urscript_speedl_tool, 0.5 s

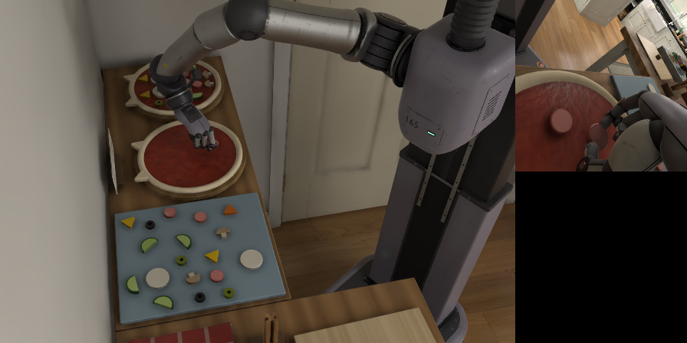R -124 945 991, 0 100 0, 68 0 -73, 12, tips 15 22 90, 14 56 91, 5 38 53, -8 36 47. Base. Camera 987, 1 72 69, 100 -1 0

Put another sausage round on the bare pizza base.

speedl(in_tool([-0.001, 0.000, 0.037, 0.00, 0.00, 0.00]), a=5)
rq_move(255)
set_thumb([0.000, 0.000, 0.000])
set_index([0.000, 0.000, 0.000])
set_middle([0.000, 0.000, 0.000])
set_ring([0.000, 0.000, 0.000])
set_base([0.000, 0.000, 0.000])
